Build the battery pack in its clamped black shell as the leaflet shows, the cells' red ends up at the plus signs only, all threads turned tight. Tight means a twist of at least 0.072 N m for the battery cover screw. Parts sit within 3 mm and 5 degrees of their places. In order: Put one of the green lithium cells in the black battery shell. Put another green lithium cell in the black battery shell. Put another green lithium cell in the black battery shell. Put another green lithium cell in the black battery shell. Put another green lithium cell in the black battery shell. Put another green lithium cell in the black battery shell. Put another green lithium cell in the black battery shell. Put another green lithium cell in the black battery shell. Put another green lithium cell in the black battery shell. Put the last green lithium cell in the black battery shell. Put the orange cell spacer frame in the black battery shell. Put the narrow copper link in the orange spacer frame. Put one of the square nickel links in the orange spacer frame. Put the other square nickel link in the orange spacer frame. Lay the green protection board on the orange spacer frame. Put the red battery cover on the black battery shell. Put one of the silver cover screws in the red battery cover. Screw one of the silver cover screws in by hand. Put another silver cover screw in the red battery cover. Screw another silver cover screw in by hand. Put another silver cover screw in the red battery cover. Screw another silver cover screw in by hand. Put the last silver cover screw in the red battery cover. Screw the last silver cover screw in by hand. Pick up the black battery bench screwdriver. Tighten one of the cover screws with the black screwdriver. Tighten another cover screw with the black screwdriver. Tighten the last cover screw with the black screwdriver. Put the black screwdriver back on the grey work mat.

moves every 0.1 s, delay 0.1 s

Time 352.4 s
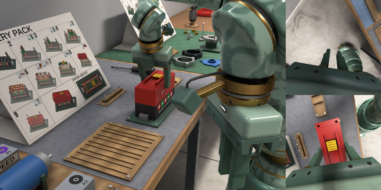C525 R509598476511596524591500458075e509532534 L530578341500600500480500598022e598543328

hold
R501494500
R501484500
R501467500498500501500
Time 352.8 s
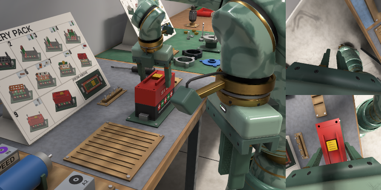C525 R509595476511597524591500458072e509531535 L530578342500600500480500598022e598543328

R500449500497500502500
R498441501496500502500
R492445502496500502500
R479458506496500502460
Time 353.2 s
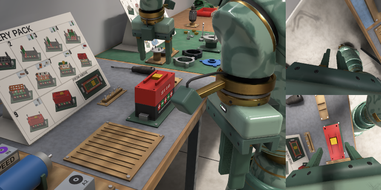C525 R507574476508598518591500458072e514517538 L530578341500600500480500598022e598543328

R462474511496500502460
R448488516496500501460
R440496519496500502500
R439502519497500502500
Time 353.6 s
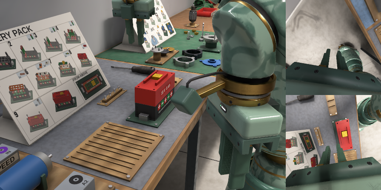C525 R487566482506599512591499458020e516514541 L530578342500600500480500598022e598543328

R444508518497500503500
R456520514496500503500
R472537509496500503500
R485553505496500503500e489539511
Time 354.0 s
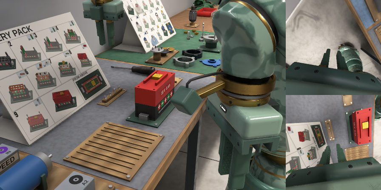C525 R469574487504600506591499458020e513521540 L530578341500600500480500598022e598543328

R494563502497500503500e492543515
R499564501496500503500
R501558500496500502500
R501545500
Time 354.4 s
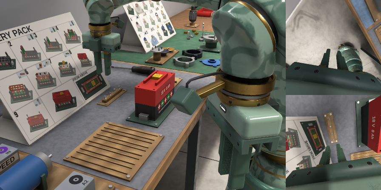C525 R467600488501600501591500458020e510538545 L530578342500600500480500598022e598543328

R501530500499500501500
R501516500
R500506501
R500501501
